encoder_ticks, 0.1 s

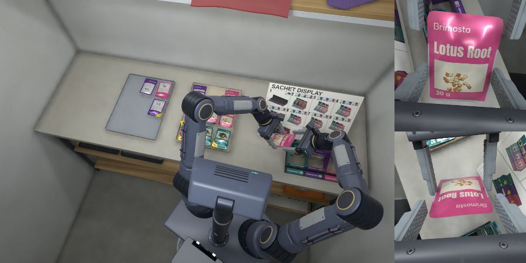R joints -4 27 4 96 24 57 84, 474 -52 210, 0 67 -74, 100 1 0, 87. L joints -8 34 6 98 25 46 86, 474 -3 167, 1 -66 -75, -100 -1 0, 79. Torso joints 534. Base. Camera -139 -43 1305, 34 30 -89, 57 -82 -5
2008,2353,2099,3140,2317,2694,3005,87,1962,2429,2118,3165,2329,2570,3027,79,534,0,0,2048

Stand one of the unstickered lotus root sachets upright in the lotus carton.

2008,2353,2099,3139,2317,2694,3005,77,1962,2429,2118,3165,2329,2571,3027,74,534,0,0,2048
